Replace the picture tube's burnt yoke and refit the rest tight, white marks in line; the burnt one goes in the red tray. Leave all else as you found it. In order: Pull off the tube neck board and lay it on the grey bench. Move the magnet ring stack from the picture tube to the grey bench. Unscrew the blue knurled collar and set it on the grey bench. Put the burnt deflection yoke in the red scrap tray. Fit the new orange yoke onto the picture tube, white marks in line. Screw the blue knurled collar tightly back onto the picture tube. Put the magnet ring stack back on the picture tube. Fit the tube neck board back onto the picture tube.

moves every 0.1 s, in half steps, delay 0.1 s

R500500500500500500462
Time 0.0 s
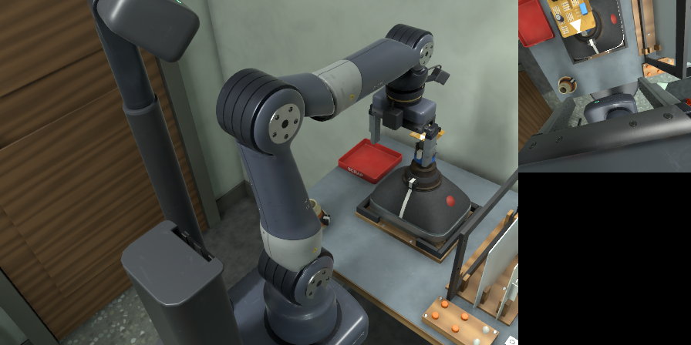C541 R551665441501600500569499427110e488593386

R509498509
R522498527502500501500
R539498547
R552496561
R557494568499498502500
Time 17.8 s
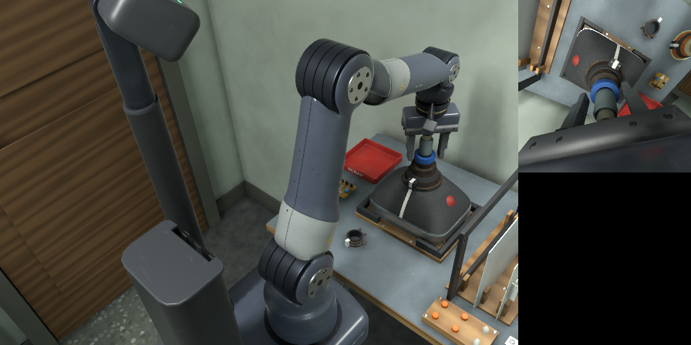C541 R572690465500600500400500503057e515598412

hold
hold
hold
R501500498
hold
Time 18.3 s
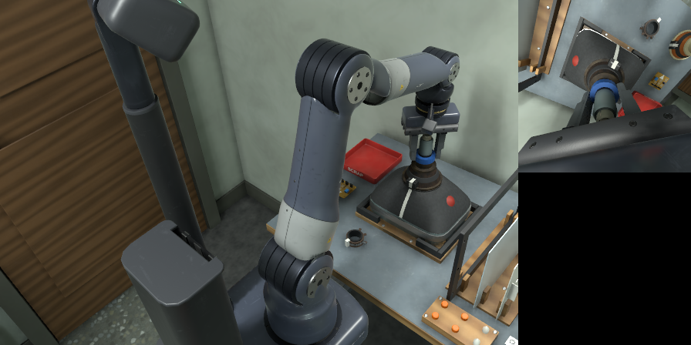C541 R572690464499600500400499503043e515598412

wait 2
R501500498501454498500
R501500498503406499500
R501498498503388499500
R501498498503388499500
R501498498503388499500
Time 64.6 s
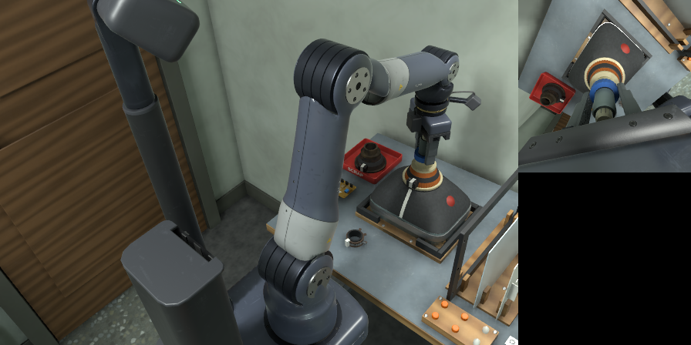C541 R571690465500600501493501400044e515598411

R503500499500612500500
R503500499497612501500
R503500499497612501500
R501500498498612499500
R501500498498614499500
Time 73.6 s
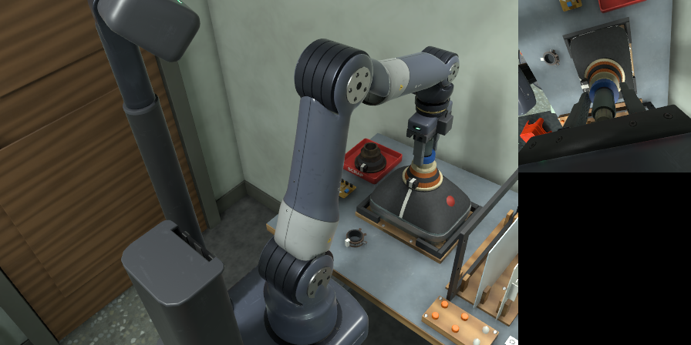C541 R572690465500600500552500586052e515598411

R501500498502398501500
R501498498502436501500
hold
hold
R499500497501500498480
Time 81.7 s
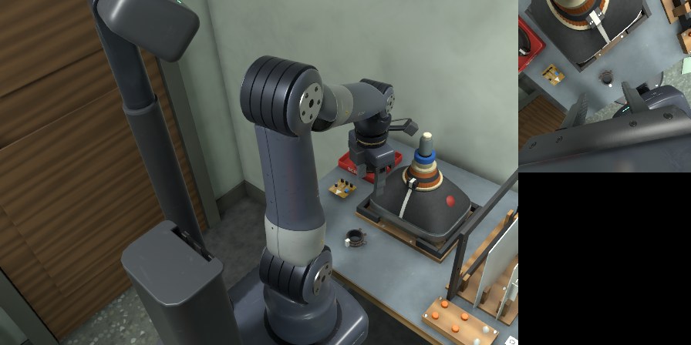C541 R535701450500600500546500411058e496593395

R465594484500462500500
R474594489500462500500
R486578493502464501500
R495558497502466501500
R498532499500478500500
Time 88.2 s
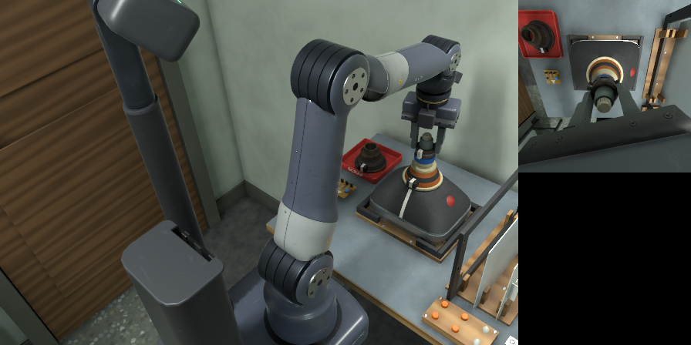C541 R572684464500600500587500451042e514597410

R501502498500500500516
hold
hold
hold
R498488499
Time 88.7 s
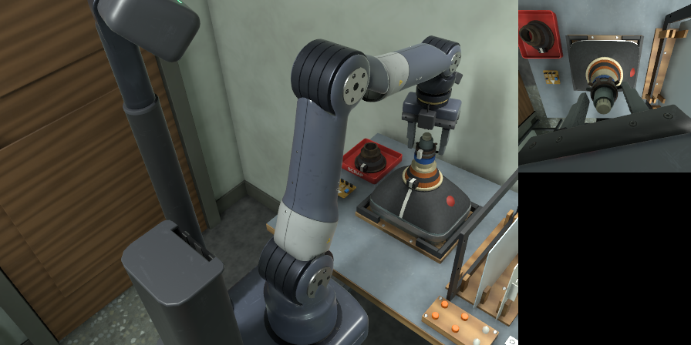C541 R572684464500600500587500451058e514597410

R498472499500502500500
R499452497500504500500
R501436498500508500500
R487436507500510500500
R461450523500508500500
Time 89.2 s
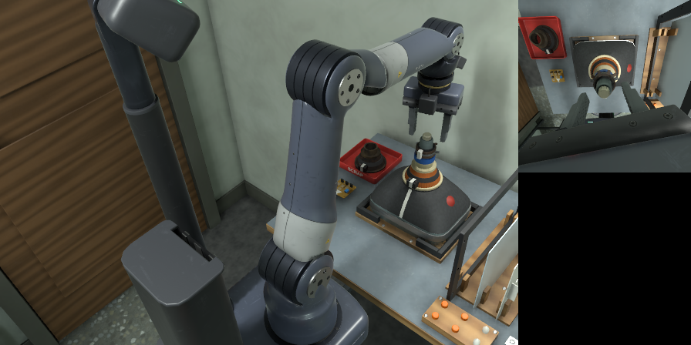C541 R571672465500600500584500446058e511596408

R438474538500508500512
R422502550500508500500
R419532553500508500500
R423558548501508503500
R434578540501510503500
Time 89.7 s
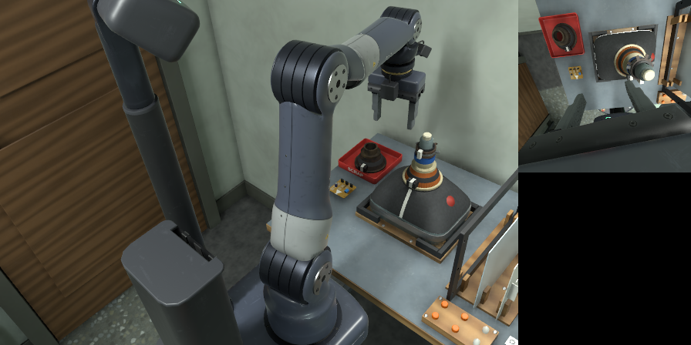C541 R551675478500600500580500440070e506596410

R441586535500510500500
R444592534500508500500
R448590532502508501500
R448592532502510501500
R448590532500508500500
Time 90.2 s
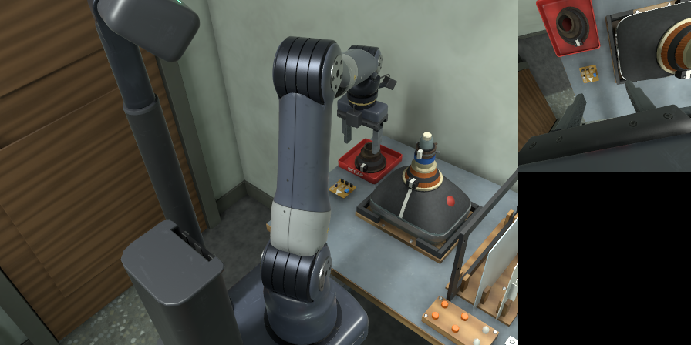C541 R536700488500600500574500433070e506599421

R453594530500508500500
R461598523502508501500
R475594514502508501500
R487576507502506501500
R496550500500504500500
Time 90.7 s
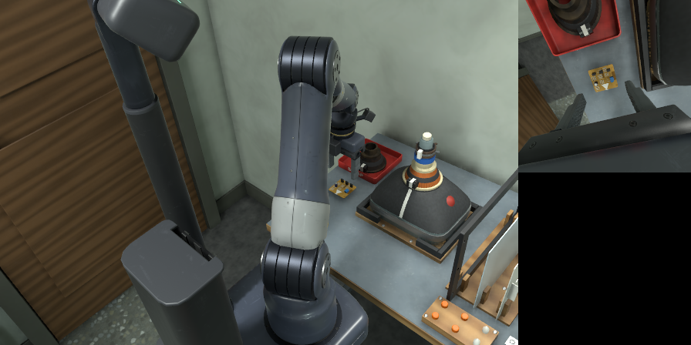C541 R527725494500600500570500428070e508607437

R499522497
hold
hold
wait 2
R503518499
R503538499
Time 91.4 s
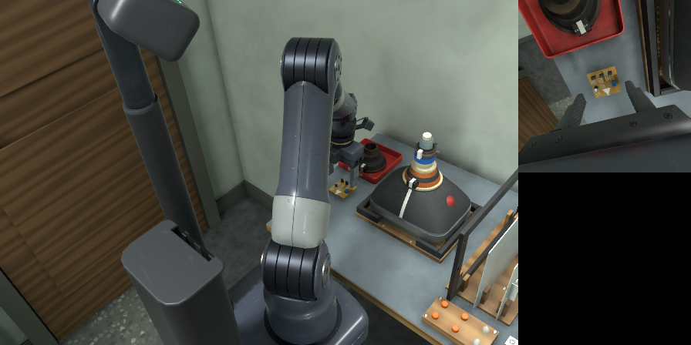C541 R527728494500600500569500428070e509609440

R501546498
R501542498
R501530498503500499500
R501518498
R501508498
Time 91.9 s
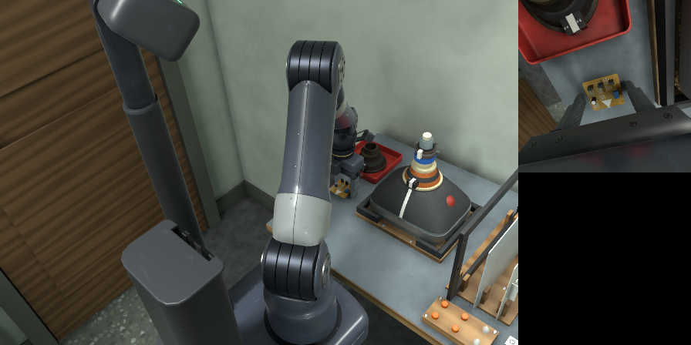C541 R527739494500600501569500428070e511613445

hold
hold
R499500497500500500473
hold
R500498500
hold
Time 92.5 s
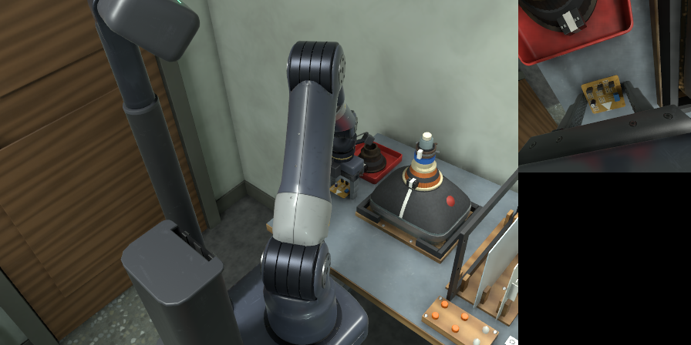C541 R527740494500600500569500428057e511614446

R501498498
hold
hold
hold
R501470498
R502436496
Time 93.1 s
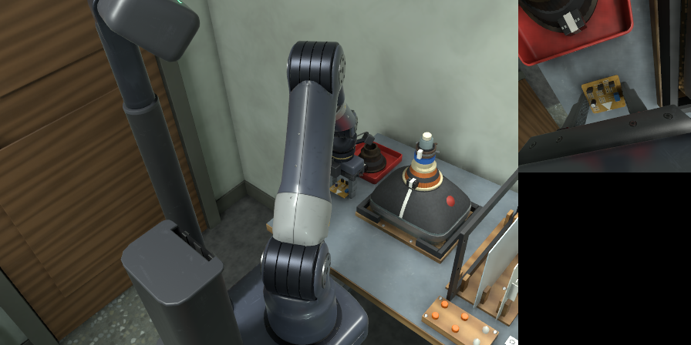C541 R527739494500600500569500428055e510613444

R506408492
R515398488
R525394482
R532398476
R540400471
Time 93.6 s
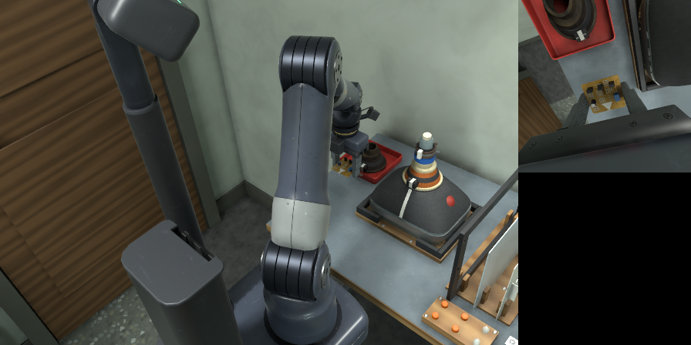C541 R531714491500600501569500428055e507602427

R545404469
R548404468
R548404468
R548404468
R548408468
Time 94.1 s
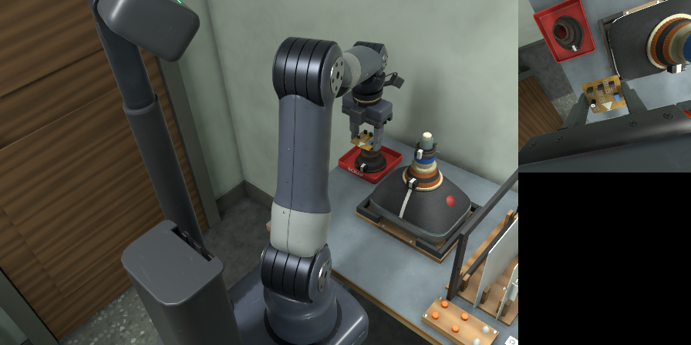C541 R544687483500600501569500428055e505596413

R555414463
R566426455
R578456448
R585484445500500500500
R575502451
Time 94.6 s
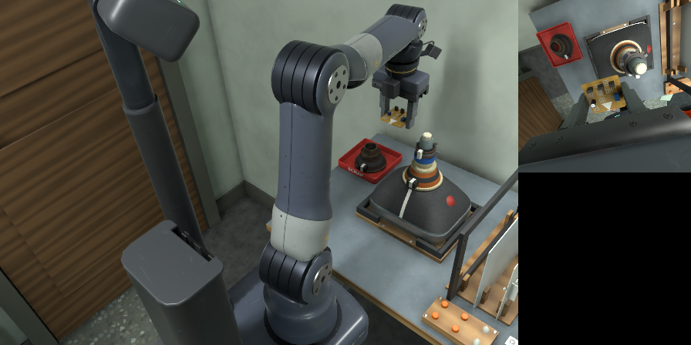C541 R562669471500600501569500428055e508596408

R559504460
R532502478
hold
hold
hold
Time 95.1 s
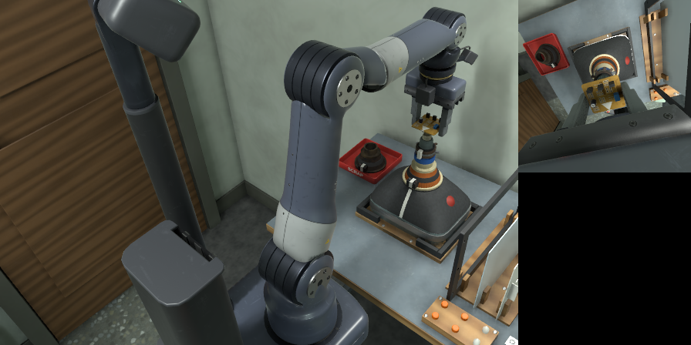C541 R572670464500600500569500428055e511596407

hold
hold
R500512500
R498524499
R498526499
R498522499
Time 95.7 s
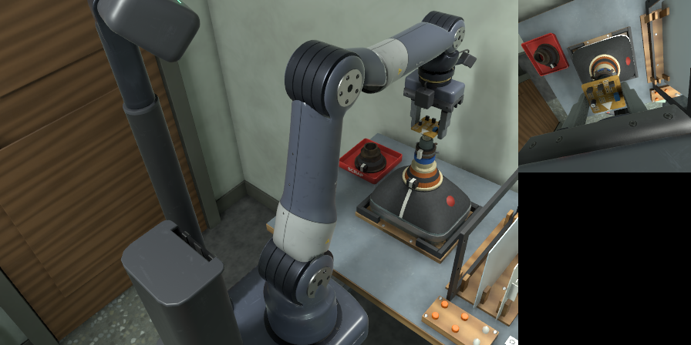C541 R572673464500600500569500428055e511596408

R501518498
R501516498
R501518498
R501522498
R501522498
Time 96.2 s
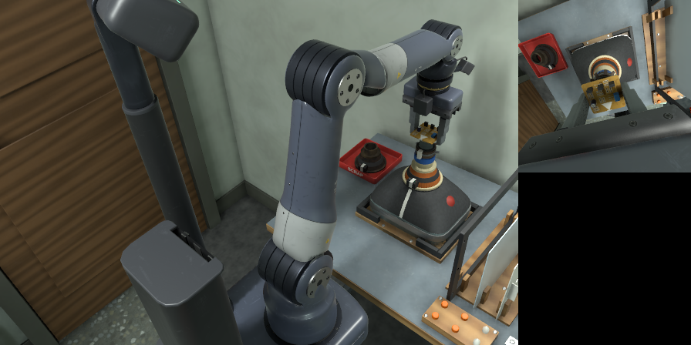C541 R572676465501600500569500428055e512596408

hold
hold
R501510498
R501500498
R501498498
hold
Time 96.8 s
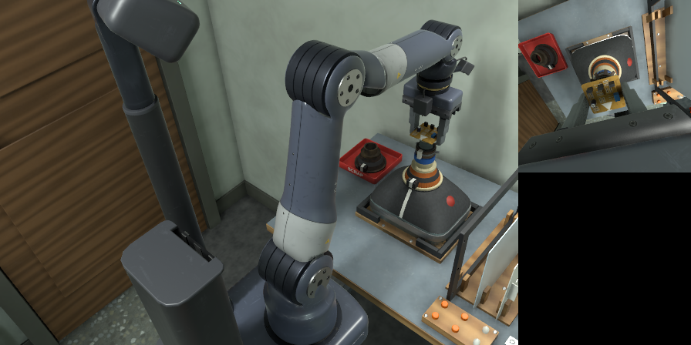C541 R572676465501600500569500428055e512596408

hold
R501498498499500502515
hold
hold
hold
R499486497
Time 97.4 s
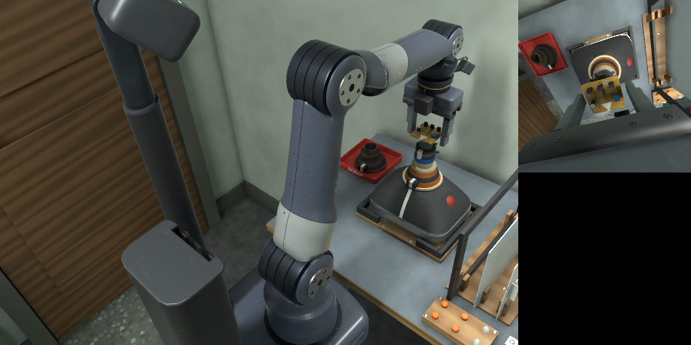C541 R572676464500600500569500428070e512596408

R499464497
R496442495
R487430486
R472432472
R454440454
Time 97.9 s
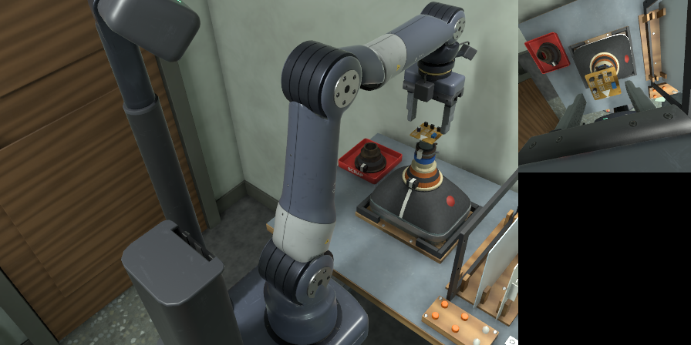C541 R570663463500600500569500428070e507595404

R442452443
R439456439
R444462447
R458472458
R473484475
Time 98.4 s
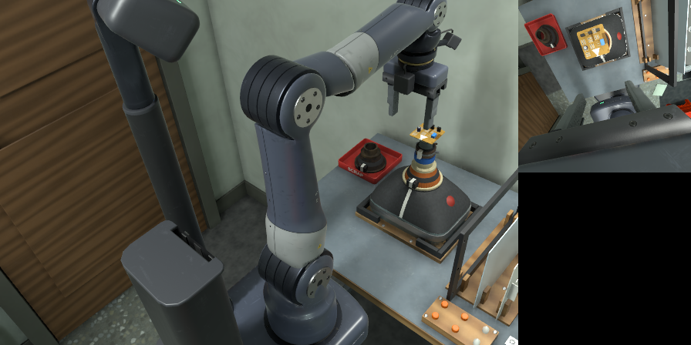C541 R555651449500600500569500428070e492592390

R490494488
R499498497
hold
hold
hold
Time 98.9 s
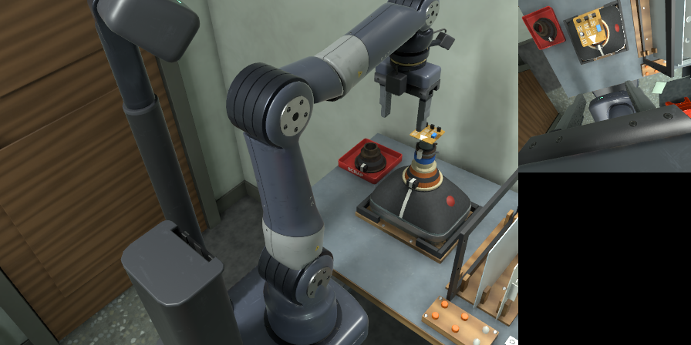C541 R553650446500600500569500428070e491592389

hold
hold
hold
hold
hold
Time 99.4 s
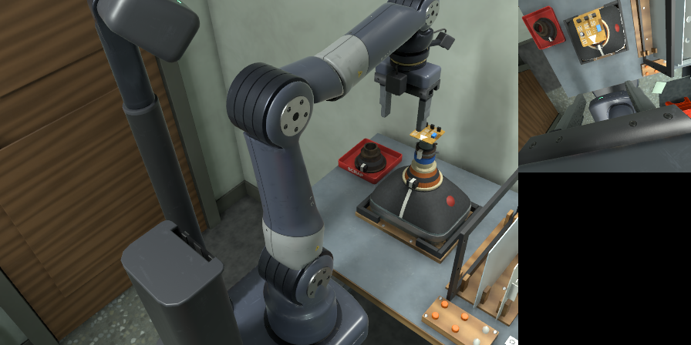C541 R553650446500600500569500428070e491592389

done
